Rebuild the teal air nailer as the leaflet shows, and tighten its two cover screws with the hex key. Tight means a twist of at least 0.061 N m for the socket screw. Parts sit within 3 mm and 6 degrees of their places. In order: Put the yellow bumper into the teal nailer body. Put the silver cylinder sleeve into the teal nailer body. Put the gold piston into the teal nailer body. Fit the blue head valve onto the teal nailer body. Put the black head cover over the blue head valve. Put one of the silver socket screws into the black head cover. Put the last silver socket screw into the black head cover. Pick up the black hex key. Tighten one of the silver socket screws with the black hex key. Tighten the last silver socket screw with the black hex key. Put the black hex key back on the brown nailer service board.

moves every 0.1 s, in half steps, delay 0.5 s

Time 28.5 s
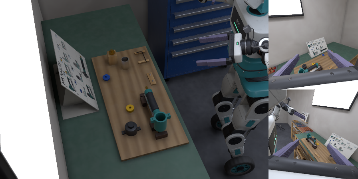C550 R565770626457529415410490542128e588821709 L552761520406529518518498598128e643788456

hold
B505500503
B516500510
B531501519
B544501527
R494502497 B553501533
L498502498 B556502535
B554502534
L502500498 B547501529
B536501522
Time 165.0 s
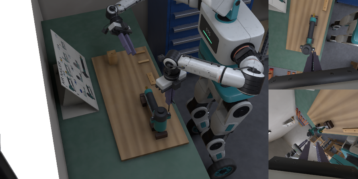C550 R479812571541531414558563551027e509789677 L522812492499600500580501560004e591745462

L500506500500546502500
L500504500500588500500e499514492
L500502500500606500500
L500502500500608500500
L502502500500610500500e497516492
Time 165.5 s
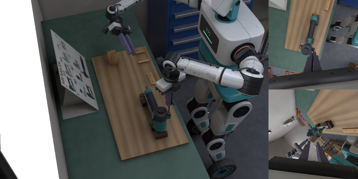C550 R479812571541531414558563551027e509789677 L522816492500600500577500563004e590746462

L502502500500610500500
L500502500500610500500
L500502498500610500500e495514494
L500502498500610500500
L500502500500610500500
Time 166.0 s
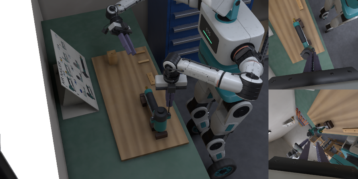C550 R479812571541531414558563551027e509789677 L522816492500600500600500494004e590750460

L500502500500610500500e496512496
L500502498500610500500
L500502498500612500500
L500502498500612500500e496512496
L500502500500610500500
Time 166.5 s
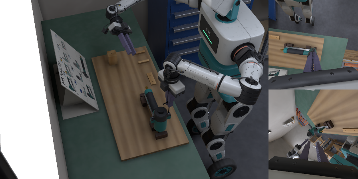C550 R479812571541531414558564551027e509789677 L522816492500600500545500411004e589754458

L500502500500610500500e496508498
L500502500500610500500
L498502500500610500500
L498502500500610500500e496508498
L500502500500610500500
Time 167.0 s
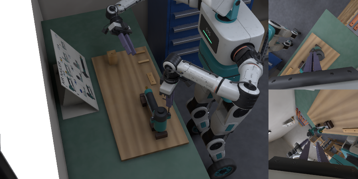C550 R479812571541531414558563551027e509789677 L522816492500600500445500416004e588758456

L500502500500610500500
L500502500500610500500e498510498
L498502500500610500500
L500502500500612500500
L500502500500612500500e498508498
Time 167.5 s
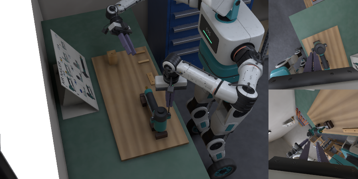C550 R479812571541531414558563551027e509788677 L522816491500600500400500505004e587761456

L500502500500600500500
L500496500500548500500
L500490500500492500500
L500488500500460500500
L500490500500444500500e500486504
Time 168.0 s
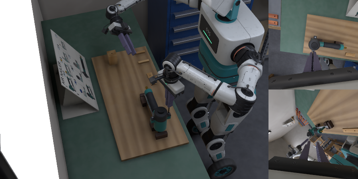C550 R479812571541531414558563551027e509789677 L522816492500600500454500589004e586764455

L500498500500422500500e502486504
L500500498500402500500
L500498498500392500500
L500498500500390500500e504488502
L502498500500390500500
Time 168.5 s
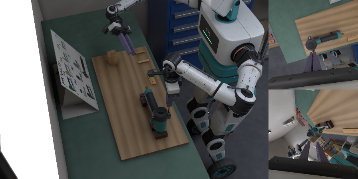C550 R479812571541531414558563551027e509789677 L522815492500600500481500598004e586764455

L502498500500388500500e504486504
L502498500500388500500
L500498502500390500500e504486504
L500498502500390500500
L500498500500390500500
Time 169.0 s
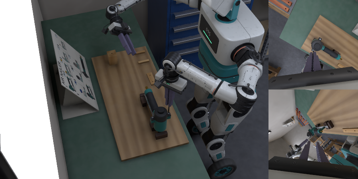C550 R479812571541531414558563551027e509789677 L522815491500600500411500546004e586761456

L500498500502388500500e504488504
L500498502502388500500
L502498502500390500500e505482506
L502500500500390500500
L500498500500390500500
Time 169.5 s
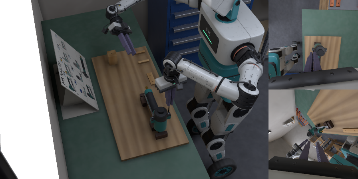C550 R479812571541531414558563551027e509788677 L522814492500600500416500447004e588758457

L500498500500388500500e503484508
L498498500500388500500
L498498502502390500500e505482508
L500498500502390500500
L500498500500388500500
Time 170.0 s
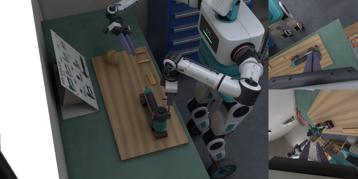C550 R479812571541531414558564551027e509788677 L522814492500600500504500400004e589754458

L498498500500388500500e503480510
L498498500500390500500
L500498502500390500500
L500500500500398500500e505480512
L500500500500436500500
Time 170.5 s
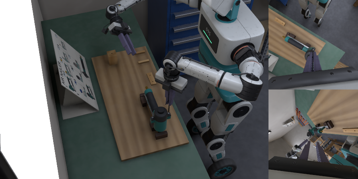C550 R479812571541531414558563551027e509788677 L522813492500600501589500454004e590750459

L500498500500476500500
hold
hold
L500510500498496500500
L500520500498492500500
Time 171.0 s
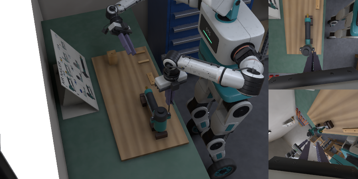C550 R479812571541531414558563551027e509788677 L522813492500600500586500551004e591745462

L498520500
L498514500500506500500
L502506500500544500500
L502504500500586502500
L500500500500606500500e499518490
